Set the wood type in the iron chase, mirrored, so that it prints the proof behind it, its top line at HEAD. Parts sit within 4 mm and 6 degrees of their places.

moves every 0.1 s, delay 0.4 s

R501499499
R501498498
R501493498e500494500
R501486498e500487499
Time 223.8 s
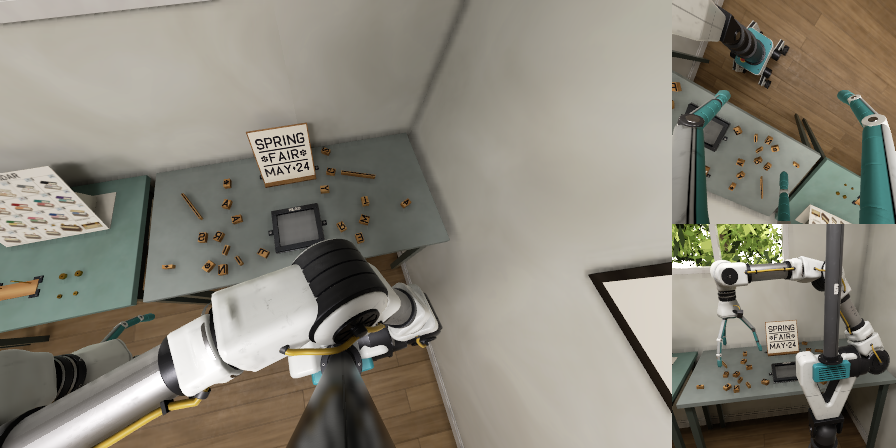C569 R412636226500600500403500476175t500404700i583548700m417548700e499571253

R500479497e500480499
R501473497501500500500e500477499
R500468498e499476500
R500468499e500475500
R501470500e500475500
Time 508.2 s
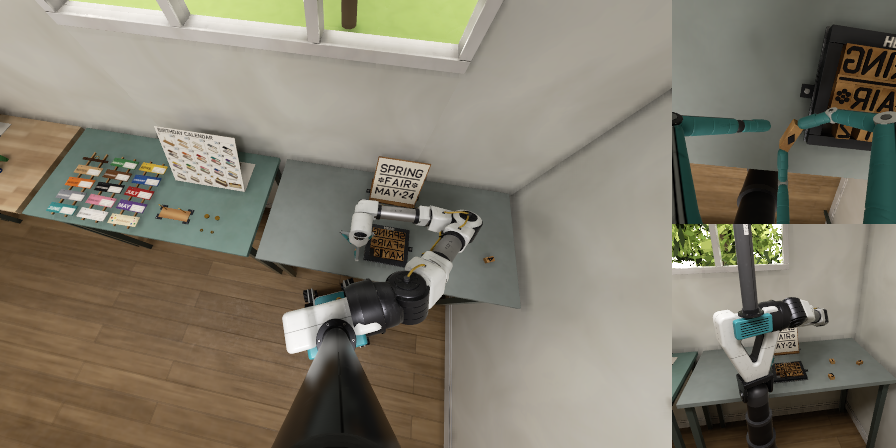C569 R529769319501600499588499453043t500474671i525513672m475513672e615683312

R523506495500490500500
R514504496500494500500
hold
hold
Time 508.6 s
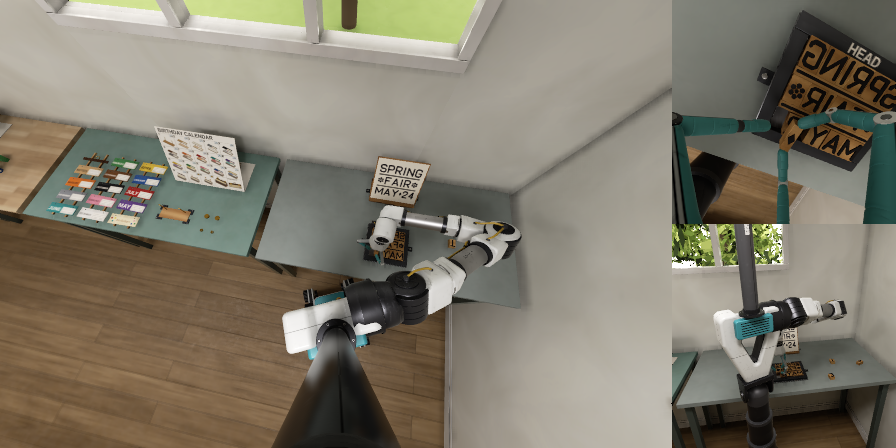C569 R547772316502600499597498477043t500474671i525513672m475513672e627670297

hold
hold
hold
hold
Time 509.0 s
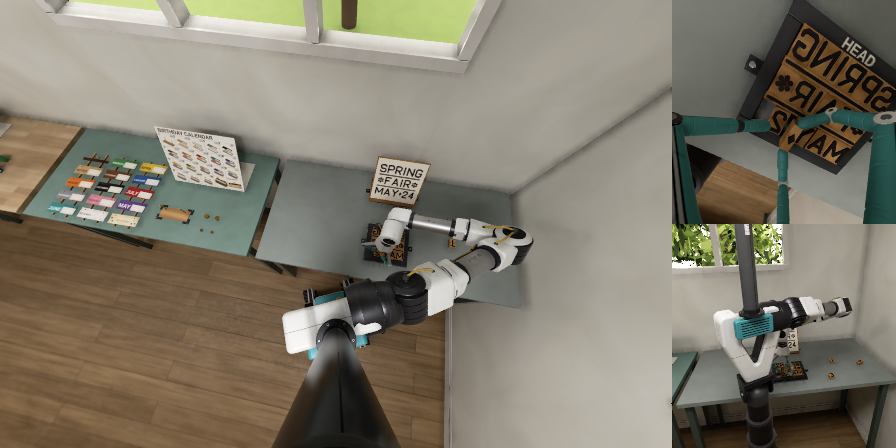C569 R551773315502600499598498482043t500474671i525513672m475513672e629668294

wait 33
R499499498501500505500
R499500498502500511500
R501500497503500515500
R501501497504500516500
R501501499503500514500
R501501499502501511500
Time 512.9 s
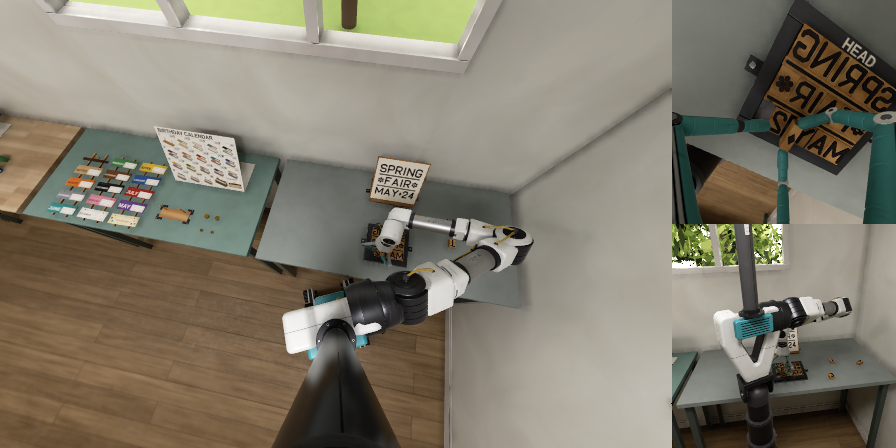C569 R551773315499600500598501482043t500474671i525513672m475513672e631665291

R500501499502500507500
R500502499
R500502498
hold
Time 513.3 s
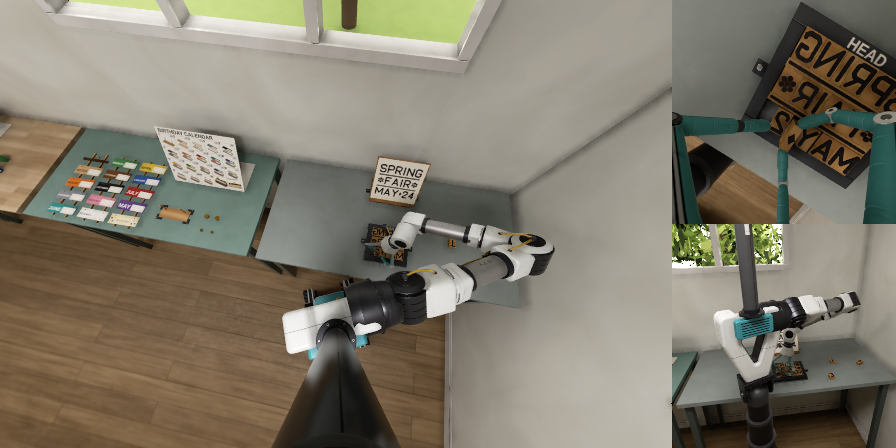C569 R550774315481598503597519483043t500474671i525513672m475513672e634657283

R501500498
R502499498
hold
R500499498499500499500
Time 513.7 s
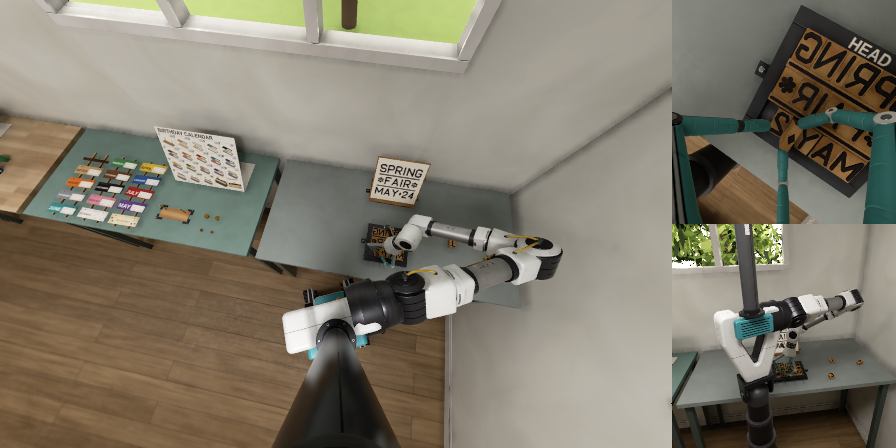C569 R550775315477597505596524483043t500474671i525513672m475513672e635655282

R497500499499500495500
R496500499498500491500
R495501500498500488500
R495501500498500486500
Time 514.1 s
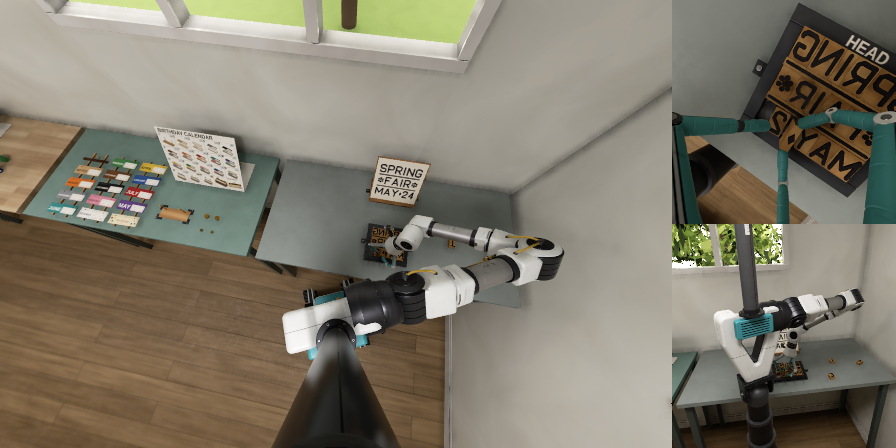C569 R551775315476597505596524483043t500474671i525513672m475513672e635655281

R495501500498500485500
R496500501498500486500
R497499502498500490500
R499499502
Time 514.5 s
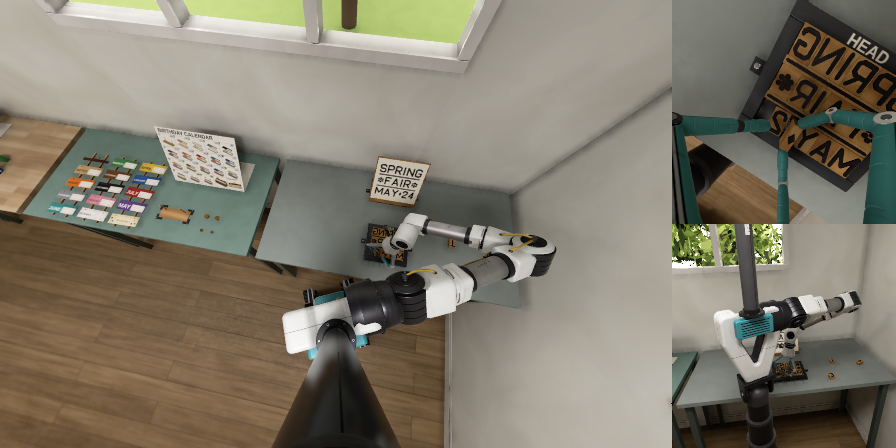C569 R551775315487599502598514483043t500474671i525513672m475513672e632662288

R500500500
R500501499
R499502499
R499504499
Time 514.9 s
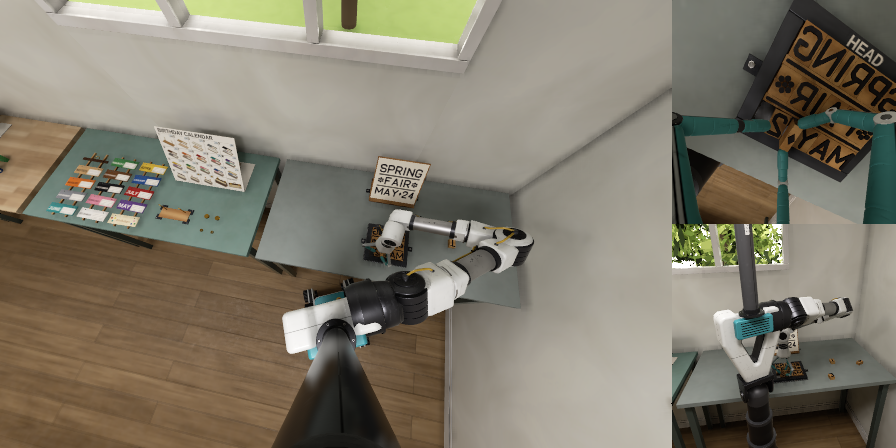C569 R551776315501600500598499482043t500474671i525513672m475513672e629669295

R499505499
R500505499
hold
hold
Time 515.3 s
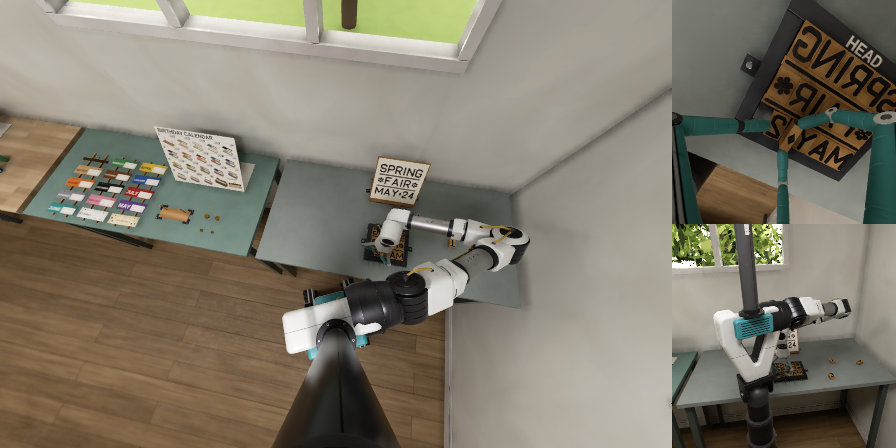C569 R551777316502600499598498482043t500474671i525513672m475513672e628670295

hold
hold
hold
hold
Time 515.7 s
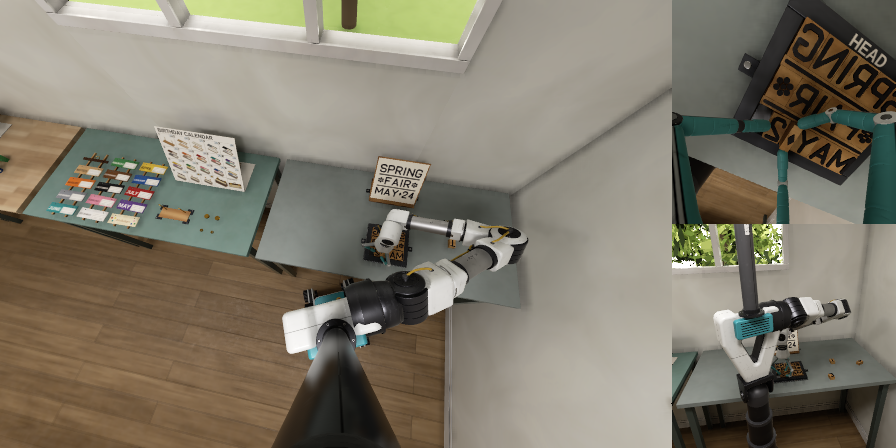C569 R551778316502600500598498482043t500474671i525513671m474513672e628671295

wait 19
R499499498i496500499
R499498498t500498501i498501500m503501500
R499496499t500496502i501503502m500502501
R499493499t500494503i503504502m498503502
R499486499i503503502m497503501
R500480499t500496507i504503507m496503507
R507477499500502500500i503501506m497502506
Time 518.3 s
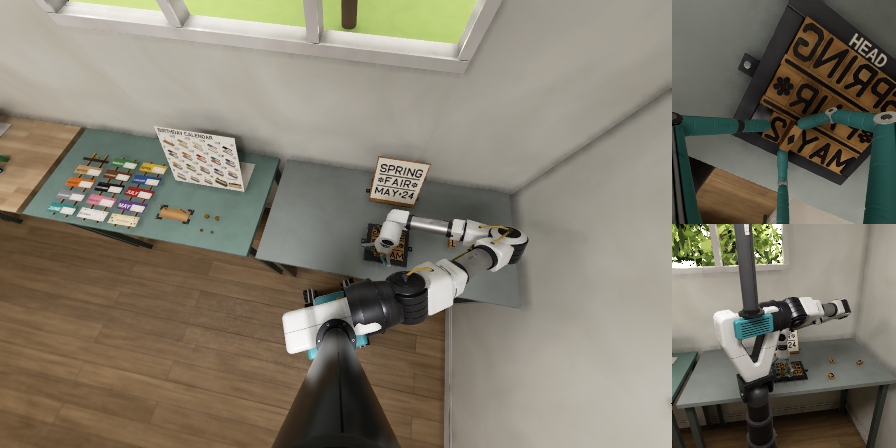C569 R551778316502600499598498482044t500472671i525513672m474513672e628670295

R515479498500504500500
R530486498501508500500
R543493498500511500500
R557497497500514500500
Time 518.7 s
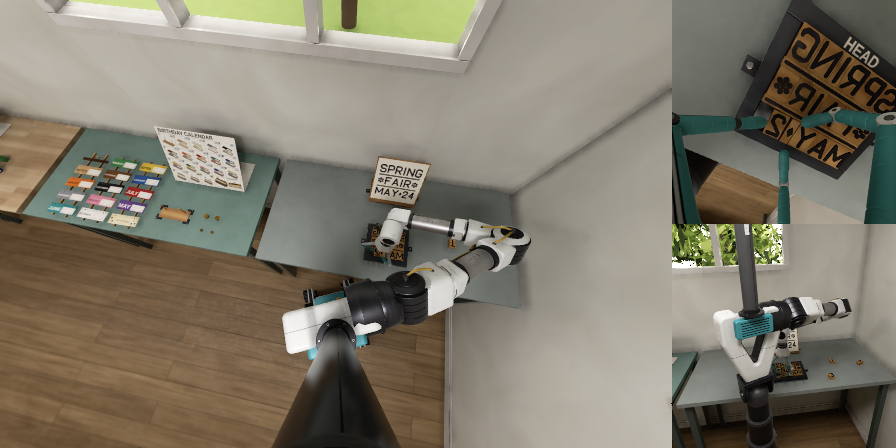C569 R551773316502600499598498482057t500466678i530518678m470517678e630667294

R566499498500516500500e514451448
R572499497500518500500
R574499498501518501500
R574499498501518501500
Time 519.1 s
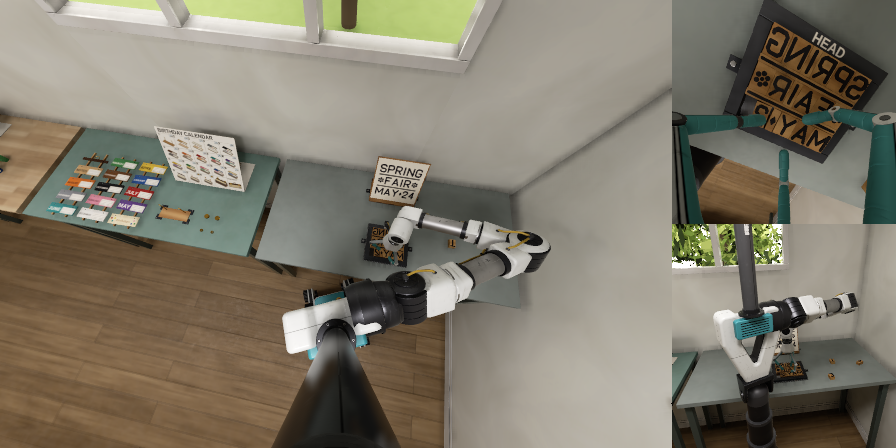C569 R563769316502600500596498472058t500465680i531517680m469518680e635655282

R574499498501518500500
R574498498500518500500
R574498498500518500500e498483475
R574498498501518500500
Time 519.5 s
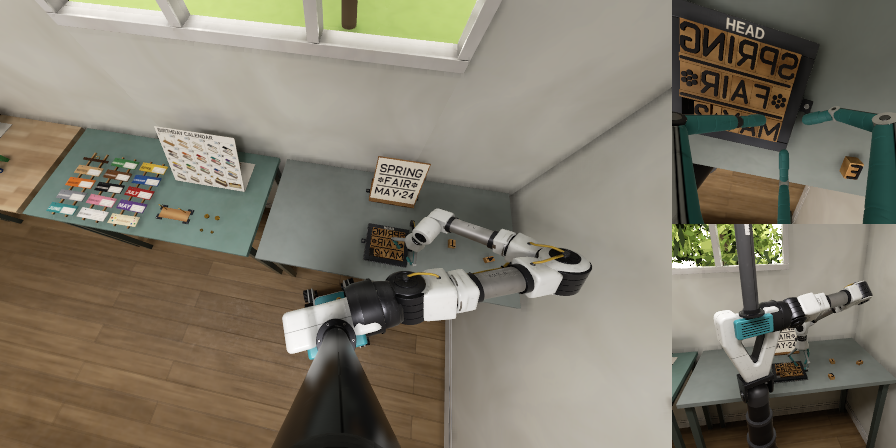C569 R588769315501600499588499452058t500465680i531517680m469518680e637639266

R573499498501518500500
R573499497501518499500
R574499498501518499500
R574499498501518499500e502511494
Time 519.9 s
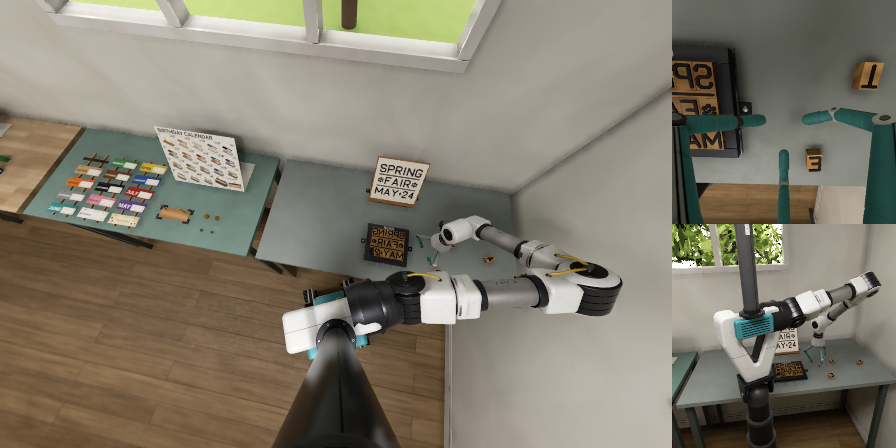C569 R615769315500600499575499434058t500465680i531517680m469518680e636631256

R573499498501518500500e504519497
R573499498501518500500
R572498498500518500500
R566499499500516499500
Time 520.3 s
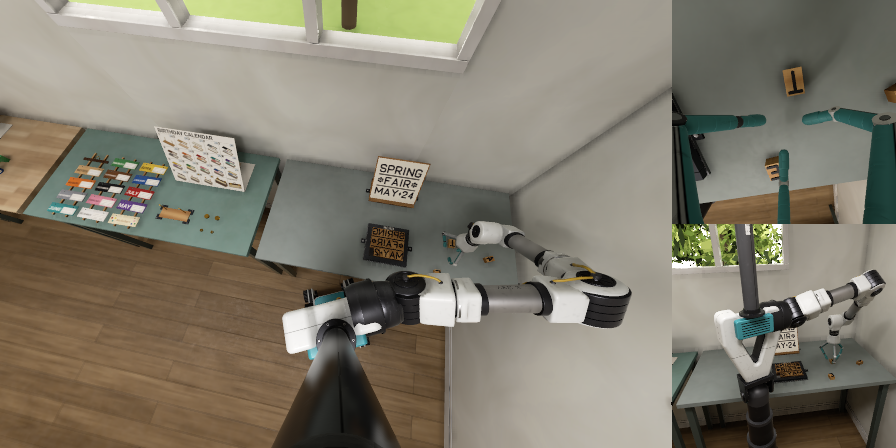C569 R642769315500600499558499419058t500465680i531517680m469518680e635631253

R558500500501514499500
R546503499501512498500
R535505499501509499500
R522505499500506499500
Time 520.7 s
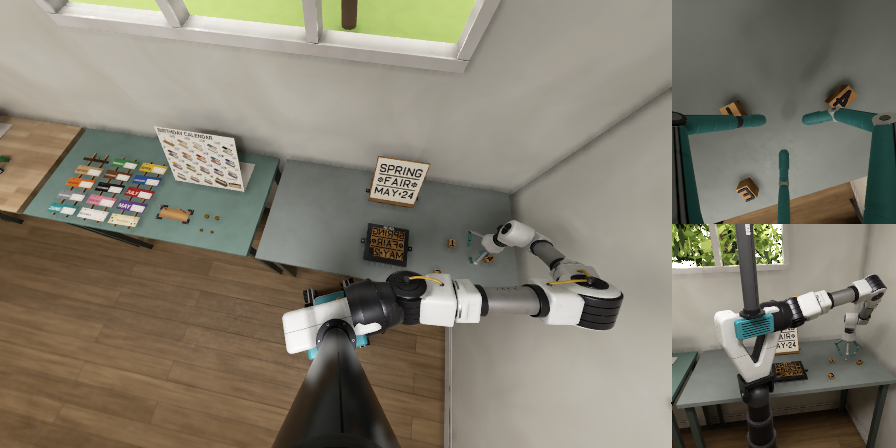C569 R668769314499600500539500408058t500465680i531517680m469518680e637638254

R513502500
R505500500500502499500
hold
hold
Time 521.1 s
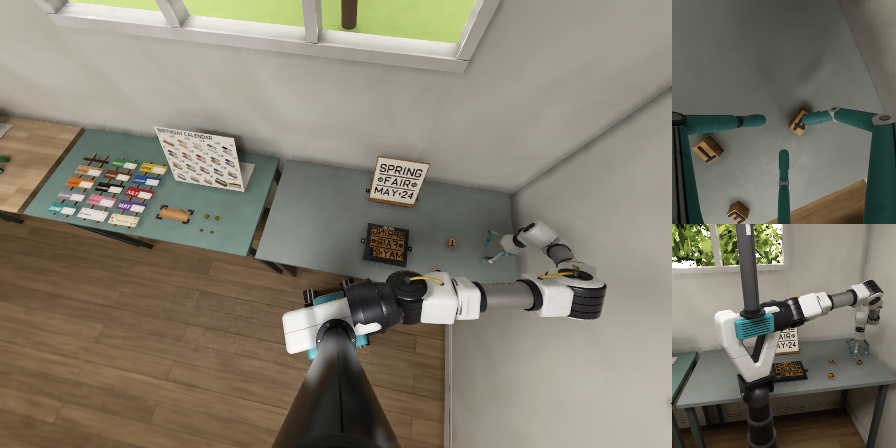C569 R684771314499600500526500403058t500465680i531517680m469518680e637643259

hold
hold
hold
hold
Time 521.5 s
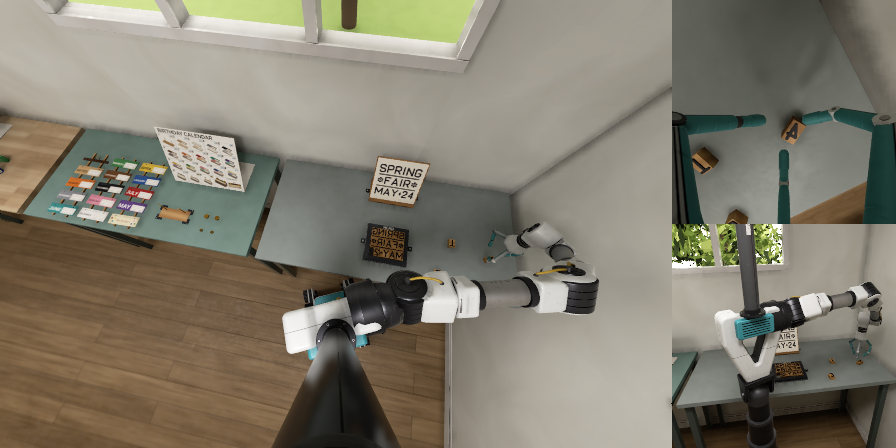C569 R687772314500600500523500403058t500465680i531517680m469518680e637644260

hold
hold
R497498499
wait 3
R496500497
R495503495500501500500
R494509494
R495514495
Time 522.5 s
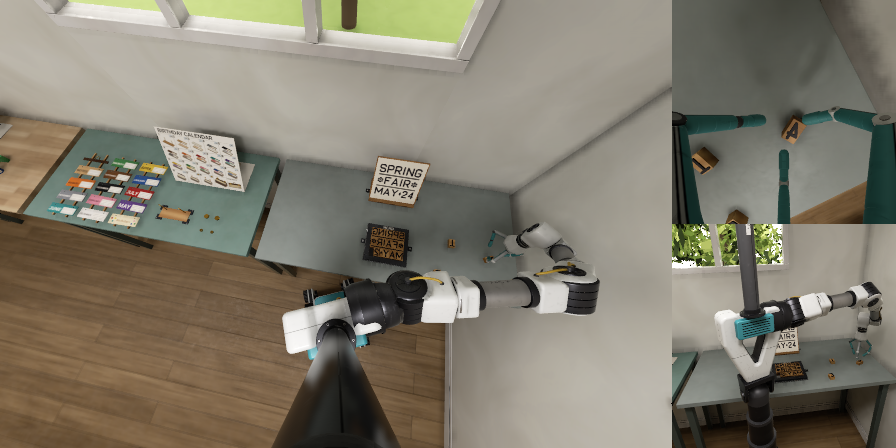C569 R687771314500600500523500403058t500465680i531517680m469518680e637644260

R496517497
R498517498
R498514499
R498509499t500502492i497499492m503498492
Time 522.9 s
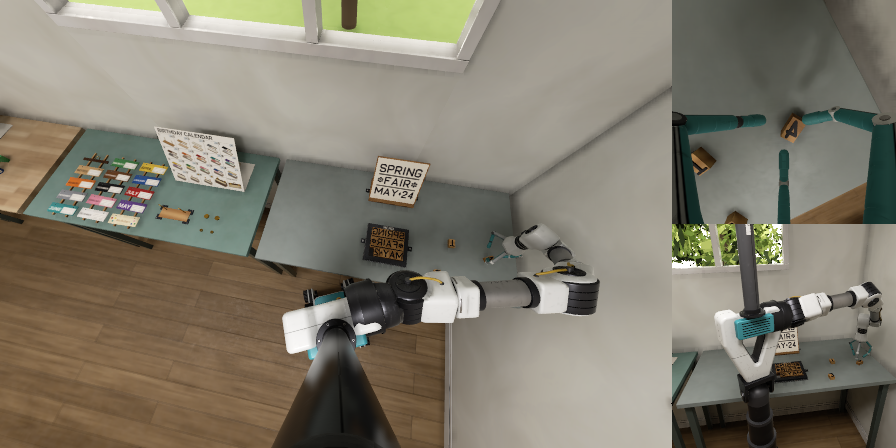C569 R686775313500600500523500403058t500465680i531517680m469518680e637645260

R497504499t500508488i492496488m508496488
R497501500t500501499i498499499m502499499
R497500500t500503499i496498499m503498499
Rt500502500m504498500
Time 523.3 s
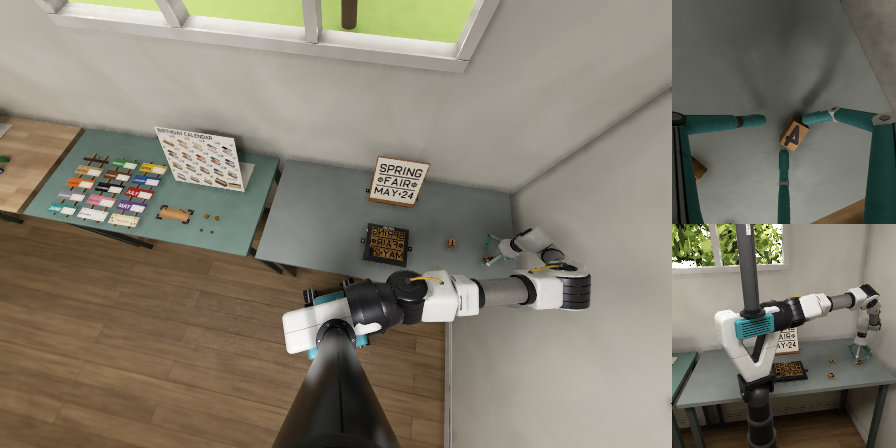C569 R686780312500600500522500403055t500466677i530517677m471517678e637647262

Rt500504497i494497497m505497497
R498498499t500502499i495498498m505498498
hold
hold
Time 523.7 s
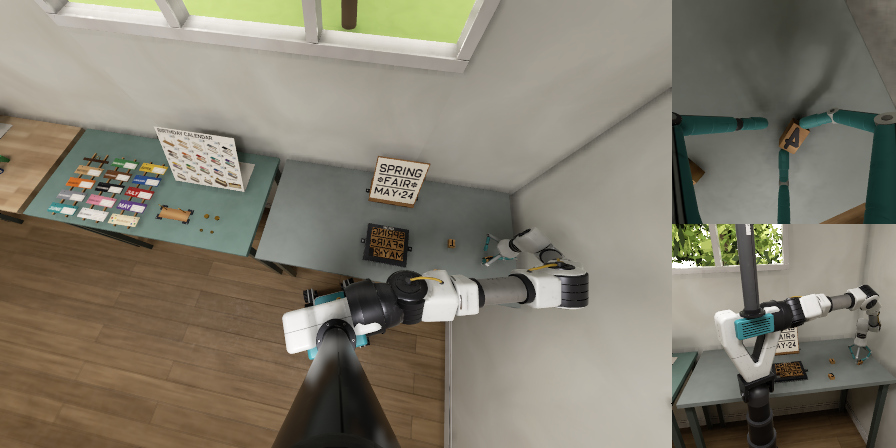C569 R686781312500600500523500403045t500472672i525514672m474514673e637648263

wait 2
R498495499
R498491499
R498483499
R496476499e500495492
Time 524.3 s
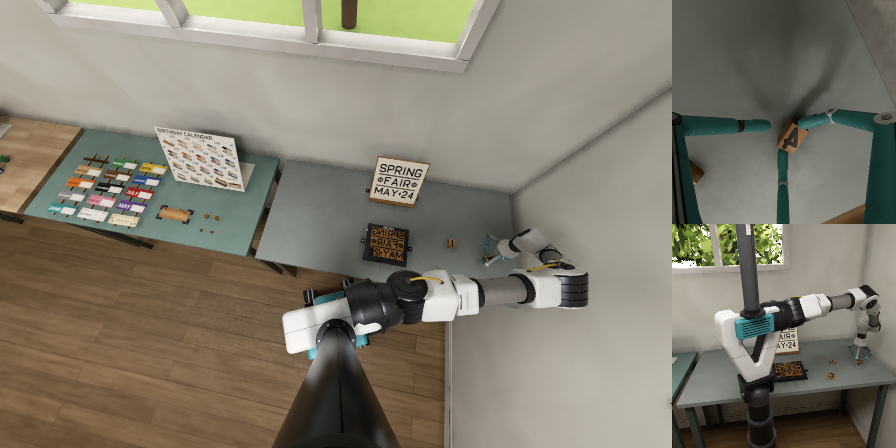C569 R686781312500600500523500403043t500474671i525513672m474513672e637648263

R489472499499498500500e500492489
R480472500499496500500
R465478500499493500500
R451485501500490500500
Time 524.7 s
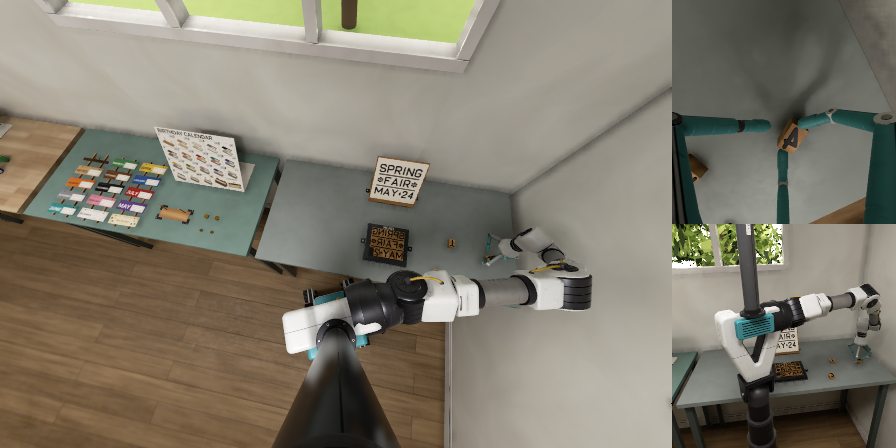C569 R685777312500600500523500403043t500474671i525513672m474513672e637645260

R436492502500486500500
R426496503500484500500
R420498504499482501500e498489499
R418498503499482501500
